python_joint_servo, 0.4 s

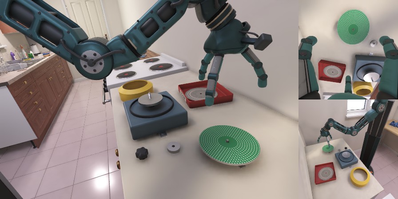R joints 42 37 85 -8 -83 -169, 478 -372 1076, 1 0 -100, -58 81 0, 148, tips 0 -91 148, 79 46 149, -79 46 149. Torso joints 813. Base. Camera 82 -537 1263, 57 69 -45, 71 -69 -15
arm.servo_j([0.725, 0.651, 1.480, -0.139, -1.444, -2.950])
arm.gripper.move(0.148)
arm.move_thumb(0.000, -0.091, 0.148)
arm.move_index(0.079, 0.046, 0.149)
arm.move_middle(-0.079, 0.046, 0.149)
torso.move(0.813)
base.move(0.000, 0.000, 0.000)

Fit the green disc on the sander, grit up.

arm.servo_j([0.819, 0.574, 1.345, -0.156, -1.237, -2.911])
arm.move_index(0.079, 0.045, 0.148)
arm.move_middle(-0.079, 0.045, 0.148)
